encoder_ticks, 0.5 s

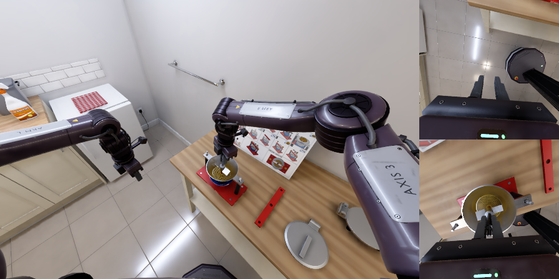R joints 100 4 -120 68 -66 20 31, 558 -25 181, 0 0 -100, -83 -56 0, 11. L joints 101 65 -115 103 -74 1 -88, 453 341 177, 0 -1 -100, -57 -82 0, 24. Torso joints 880. Base. Head 4 45. Camera 139 8 734, 71 5 -71, 7 -100 0
3186,2095,685,2818,1295,2276,2406,11,3194,2784,743,3217,1208,2061,1050,24,880,0,0,2048,2097,2557

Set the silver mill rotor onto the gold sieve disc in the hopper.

3175,2096,682,2812,1306,2273,2396,0,3193,2784,743,3217,1208,2061,1050,24,880,0,0,2048,2096,2557
